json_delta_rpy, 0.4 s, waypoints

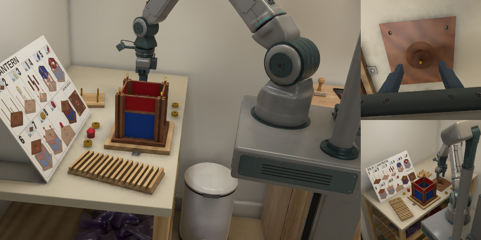R 532 -263 73, 0 0 -100, 16 -99 0, 64. Base. Camera 171 1045 619, 14 -89 -44, -98 -20 8

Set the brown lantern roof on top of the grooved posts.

{"arm": {"position": {"x": 0.6, "y": 1.2, "z": -43.3}, "rotation": {"roll": 0.0, "pitch": 0.1, "yaw": 0.4}}, "base": {"forward": 0.1, "left": 0.0, "turn_left": 0.0}}
